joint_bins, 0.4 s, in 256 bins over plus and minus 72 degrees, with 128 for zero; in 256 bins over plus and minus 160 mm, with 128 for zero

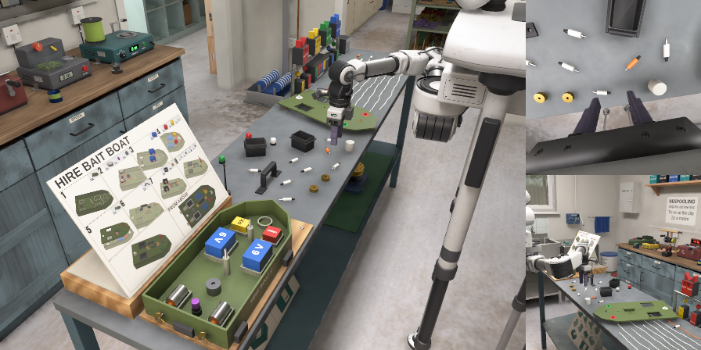R joints 85 96 -79 140 -78 92 53, 537 -72 93, 0 1 -100, 6 -100 -1, 48. Torso joints 629. Base. Camera 149 1178 790, 39 -74 -55, -89 -46 -2

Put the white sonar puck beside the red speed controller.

152 124 127 123 124 132 99 111 128 128 128 128
